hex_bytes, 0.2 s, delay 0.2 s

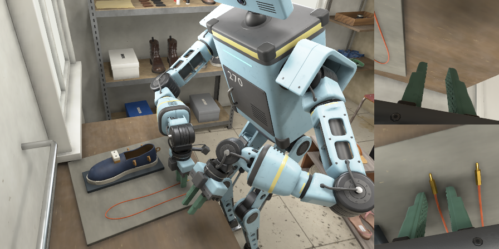R -5 760 757, 0 100 0, 45 0 -89, 26. L 21 673 569, -53 81 -24, 46 4 -89, 26. Base. Camera 784, 1 56 83, 100 -2 0

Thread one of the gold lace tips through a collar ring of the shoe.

800800800800800800FFF800800800800800800C29800800800
